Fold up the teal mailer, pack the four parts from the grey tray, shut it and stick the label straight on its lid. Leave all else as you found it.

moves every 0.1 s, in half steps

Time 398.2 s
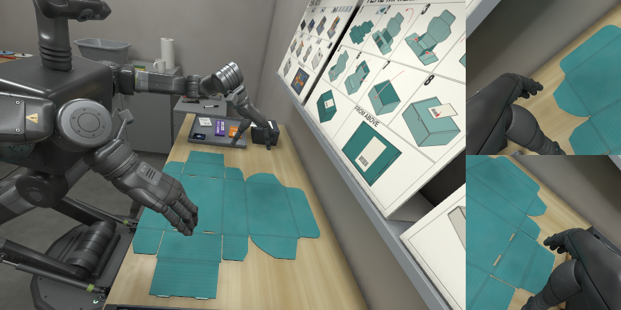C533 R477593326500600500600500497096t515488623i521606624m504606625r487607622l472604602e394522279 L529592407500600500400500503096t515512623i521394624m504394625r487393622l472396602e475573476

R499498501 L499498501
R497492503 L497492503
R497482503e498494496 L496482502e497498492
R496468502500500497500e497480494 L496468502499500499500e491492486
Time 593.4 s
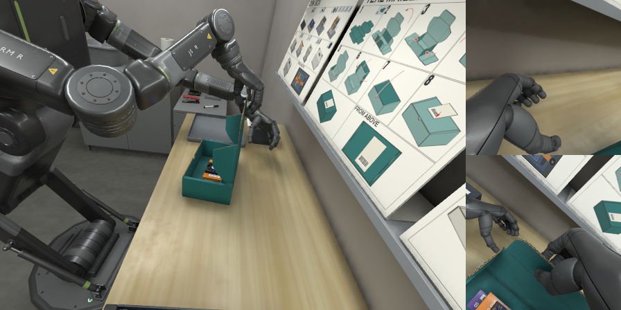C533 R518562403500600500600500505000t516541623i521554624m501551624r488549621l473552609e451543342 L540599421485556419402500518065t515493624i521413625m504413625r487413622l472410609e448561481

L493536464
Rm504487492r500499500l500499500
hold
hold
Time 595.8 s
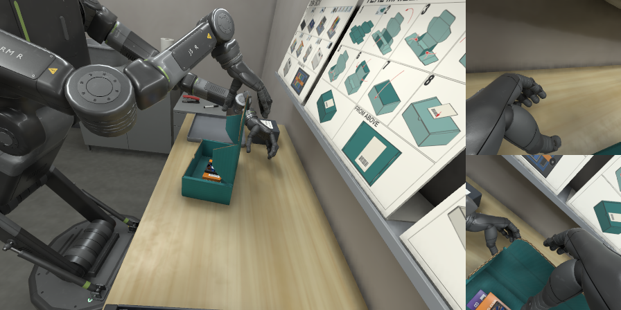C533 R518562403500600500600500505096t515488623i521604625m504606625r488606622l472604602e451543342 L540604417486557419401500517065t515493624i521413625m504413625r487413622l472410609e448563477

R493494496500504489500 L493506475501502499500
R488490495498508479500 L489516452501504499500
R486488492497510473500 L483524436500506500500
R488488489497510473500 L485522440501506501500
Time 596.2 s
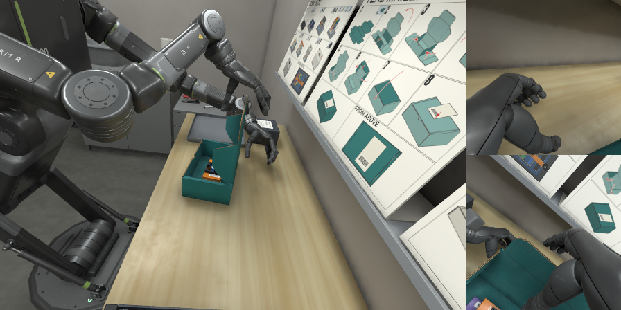C533 R517561403511599499599489501096t515488623i521604625m504606625r488606621l472604602e450545339 L538607410484557419402500519065t515493624i521413625m504413625r487413622l472410609e448564472

R490488491496510472500 L480514451
R490490493496510472500 L476506467
R491500492496506469500 L478502485
R493508490497502462500
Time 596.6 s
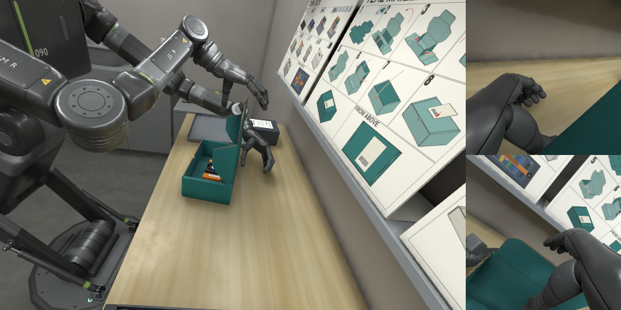C533 R516559401531595495595469495096t515488623i521604625m504606625r488606621l472604602e448548336 L534610402482558420402499521065t515493624i521413625m504413625r487413622l472410609e447566470

R495512487497498459500e480528463
R497514486498498458500e480526463
R499512486498498458500
R498512487498498458500
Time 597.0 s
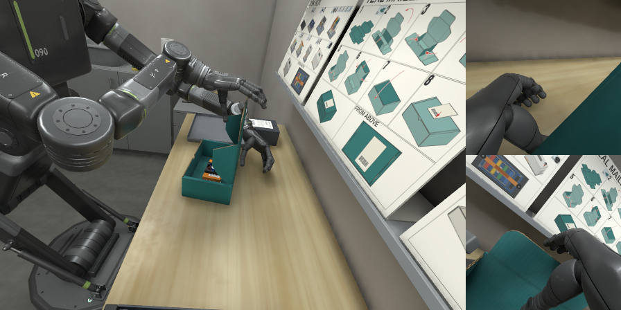C533 R517562399556582494582443497096t515488623i521604625m504606625r488606621l472604602e444554329 L534610402482558420402499521065t515493624i521413625m504413625r487413622l472410609e447566470

R498514490498498458500
R500518492497500459500
R501522493498500460500
R501520493498498460500e481524491
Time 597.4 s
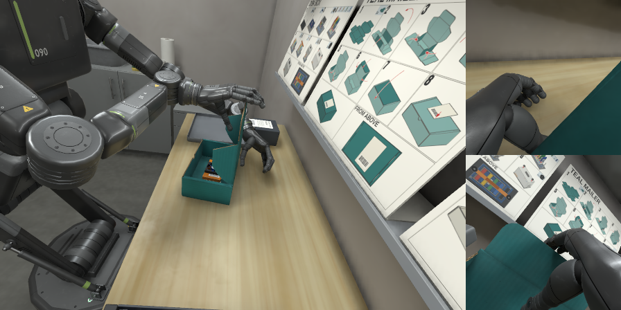C533 R518564397575566493566425499096t515488623i521604625m504606625r488606621l472604602e439560326 L534610402482558420402499521065t515493624i521413625m504413625r487413622l472410609e447566470

R490520496498498460500e481524494
R480520501498498463500e483524501
R475524504497500465500e482528505
R475528504497500468500e483526509
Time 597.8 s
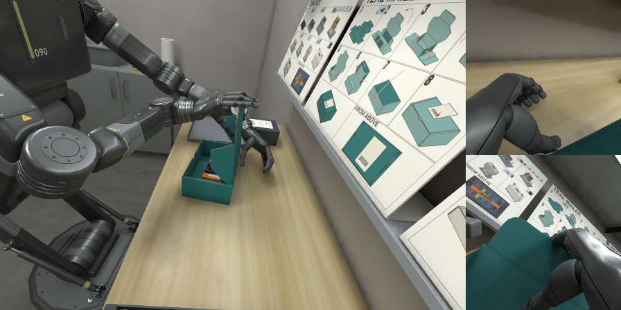C533 R516567397591541493541409500096t515488623i521608623m504606625r488606621l472604602e436565325 L534610402482558420402500521065t515493624i521413625m504413625r487413622l472410609e447566470

R475538504499500477500
R476550502500500489500i501495502
R480568501i501492503
R486580498497500506500i501488505
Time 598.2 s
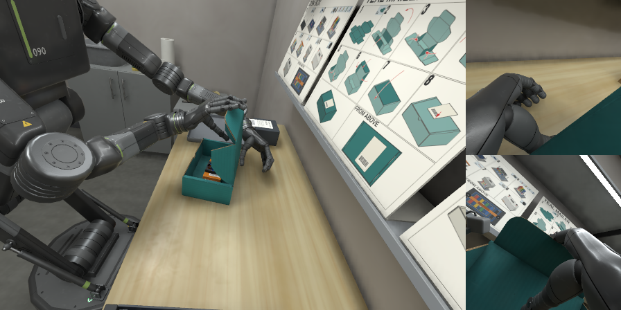C533 R511573398595530494530405501096t515488623i521612621m504606625r488606621l472606601e432570327 L534609402483558420402500521064t515493625i521413625m504413625r487413622l472410609e447566470

R482560499499502518500i501488504l500498501
R472530501501502531500i500493502e491508492
R466514501502502540500e495502487
R469514501502502540500i500493502e497500492
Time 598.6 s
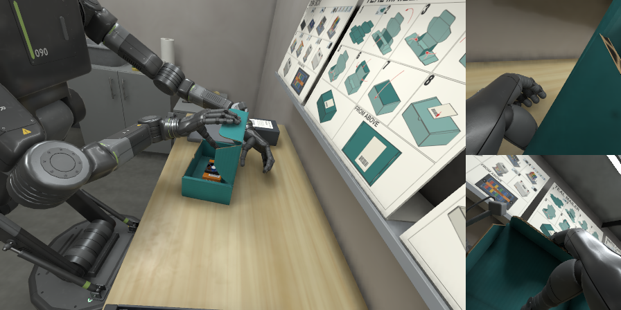C533 R506581399589545494545411500096t515488623i521607624m504608625r488606621l472604602e430572326 L534610402482558420402499521065t515493624i521413625m504413625r487413622l472410609e447566470

R479518502500502533500
R489520500500502527500
R494520500499500521500
R496518499501500520500m501495502
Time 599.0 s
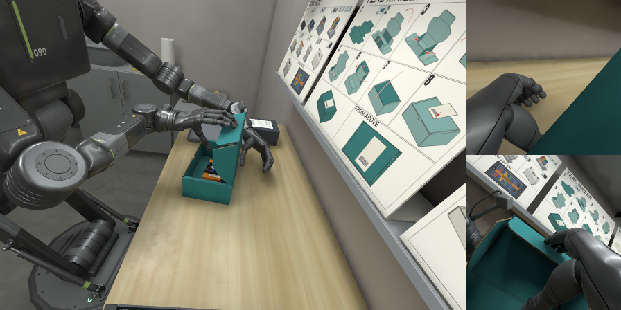C533 R502584399581559493559419499096t515488623i521607623m503610624r488607621l472604602e429573325 L534610402482558420402499521065t515493624i521413625m504413625r487413622l472410609e447566470

R496516499499500516500i500489504m501494502
Rm501491503
R493498499499500510500i499491503m501489503
R489482500499500513500m501490502
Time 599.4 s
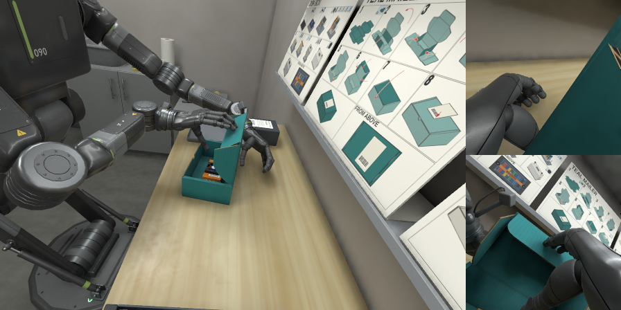C533 R501585399577563493563423499096t515488623i521602625m504609625r488607621l472604602e429573325 L534610402482558420402499521065t515493624i521413625m504413625r487413622l472410609e447566470

R484470499501502514500m500491501
R483462501501502514500i500498500e514486502
R489440500501502520500i500499500m500497500e526474505
R497424497501500523500i500501499m500500499e533466508
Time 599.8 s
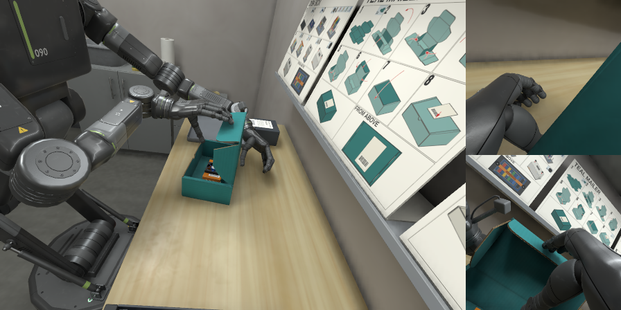C533 R499577399571570493570429498096t515488623i521597627m504600626r488607621l472604602e432570326 L534610402482558420402499521065t515493624i521413625m504413625r487413622l472410609e447566470

R499442499501500517500m500505499
R499472499i500508497m500506499
Ri500509497
Ri500509497
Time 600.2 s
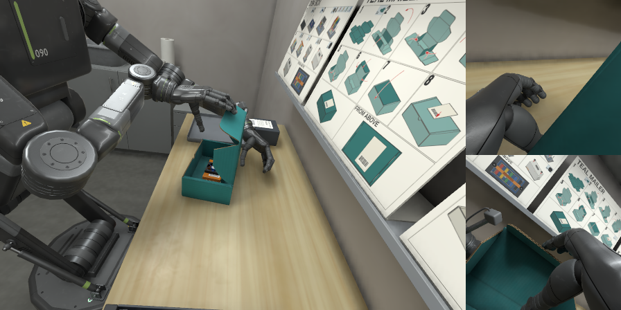C533 R499570399565575493576435498096t515488623i521599626m504606625r488607621l472604602e435567327 L534610402482558420402499521065t515493624i521413625m504413625r487413622l472410609e447567471

hold
hold
R497500500
L499498501
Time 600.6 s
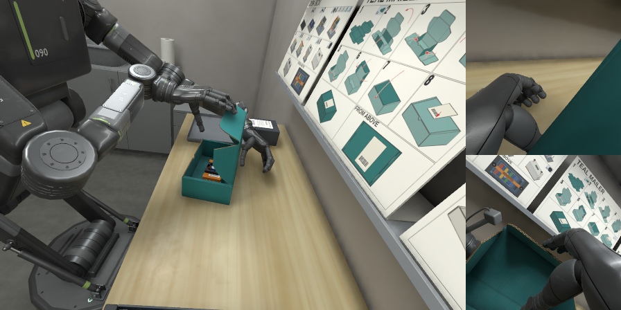C533 R499570399565575493575434498096t515488623i521601626m504606625r488607621l472604602e435567327 L534610402482558420402499521065t515493624i521413625m504413625r487413622l472410609e447567471

R497500500
hold
hold
R515496489494506497500t500504501i500499500m500495500r500494500l500497502
R533498479488510495500
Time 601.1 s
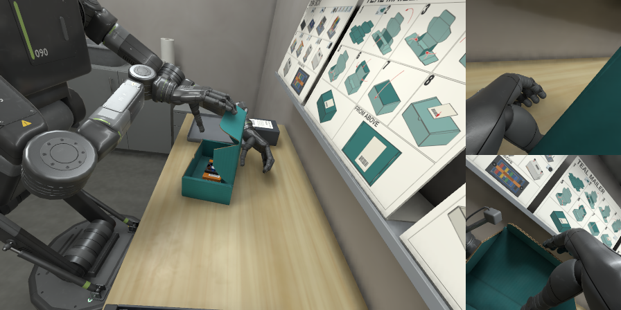C533 R499570399565575493575434498096t515488623i521601626m504606625r488606621l472604602e435567327 L534610403482558420402499521065t515493624i521413625m504413625r487413622l472410609e447567470

R547510475493504496500t500504501m500495500
R547526481500496497500t500507501m500500501l500498501
R549536482504490498500t499501500i501506498m500499500e492494473
R542538484506490497500t499502500m500498500e492496476
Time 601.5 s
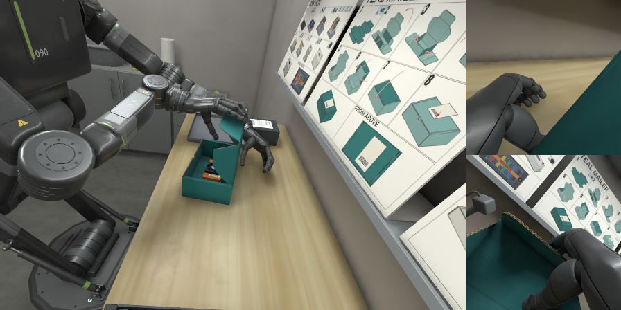C533 R509575395567574490574433500088t515496625i521596627m504602626r488601621l472600604e435566324 L534610403482558420402499521065t515493624i521413625m504413625r487413622l472410609e447566470

R508534491504492493500t500505501i500504499m500497500
R472532501502496486500t500499500i500504499m499500500
R452526508499498477500i500505498m500501500 L497498500
R449526508497500473500t500496499i501501499m500501500
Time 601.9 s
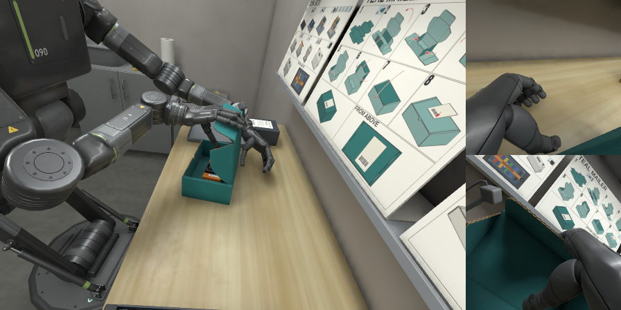C533 R508580394574567494567426501092t515495625i521604625m504600625r488601621l472600604e431569321 L534610403482558420402499521065t515493624i521413625m504413625r487413622l472410609e447566470

R452526508497498473500i501499500
R452530508499498477500i501498500e476524500
R452532508499498483500i501497499
R452534508500500492500
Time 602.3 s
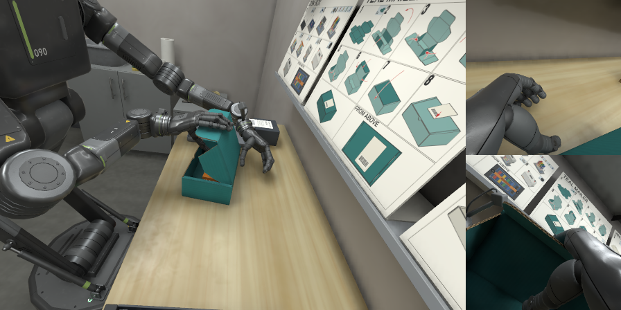C533 R499585396584554494554416502094t515494624i521606624m504600625r488601621l472600604e425574321 L534610403482558420402499521065t515493624i521413625m504413625r487413622l472410609e447566470

R452532508499500501500i501495499
R452530508500500508500i500493501l500499501
R454530506501500517500i500491503
R461526505500502524500i500491503e490510502
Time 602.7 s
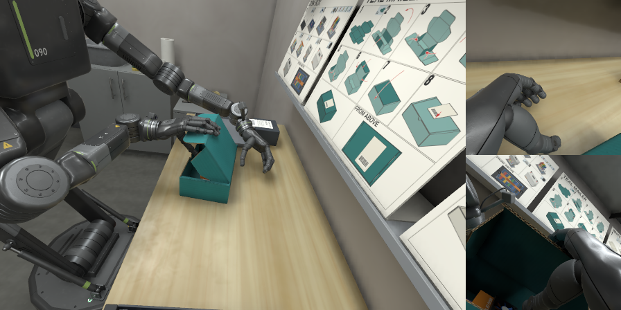C533 R490590397582557494557418502094t515494624i521605622m504600625r488601621l472601604e421578322 L534610402482558420402500521065t515493624i521413625m504413625r487413622l472410609e447566470

R468522503500502530500i500491503e497504503
R472516504501502534500i500492503
R478506504504506537500t500498500l499501499
R483494506506508535500
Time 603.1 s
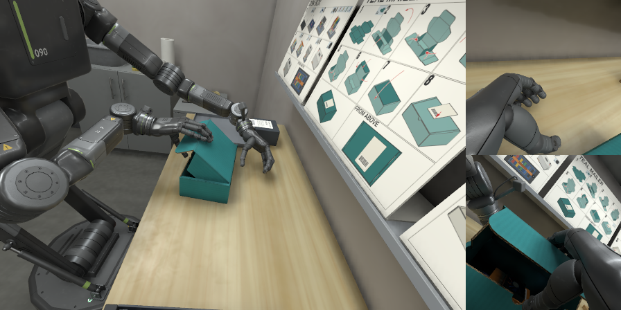C533 R485594398570571494571429500090t515494624i521599625m504600625r488601621l473598605e420579323 L534610403482558420402499521065t515493624i521413625m504413625r487413622l472410609e447566470

R490486507506510535500i500497501
R493484507507512534500
R493484507507512534500i500497501l499504498e518496533
R495484506507510534500
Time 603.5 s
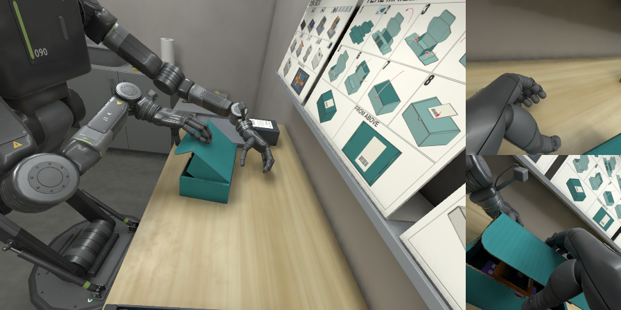C533 R483592399549587493586451490091t515493624i521599626m504600625r488601621l473597606e423580329 L534610403482558420402499521065t515493624i521413625m504413625r487413622l472410609e447566470

R496484504507506534500i500497501
R496484502506502535500
R497484500504500534500i501498501
R500484500504500534500
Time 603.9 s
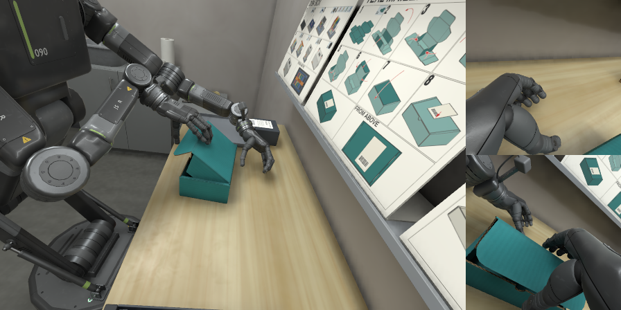C533 R481590400527596496595472486092t515493625i521599626m504601625r488601621l472598606e426578334 L534610403482558420402499521065t515493624i521413625m504413625r487413622l472410609e447566470

R501486499504500534500
R501486499504500534500i500498500l500502499e523482519
R503486500504500534500e530472511
R504486498504500531500e533466506
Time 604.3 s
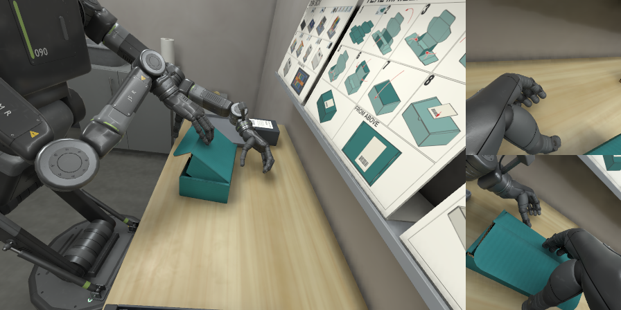C533 R481587400505600499599495485092t515493625i521600626m504601625r488601621l473599605e431575337 L534610403482558420402499521065t515493624i521413625m504413625r487413622l472410609e447566470

R501490499504500522500e523476502
hold
Ri500499500
hold
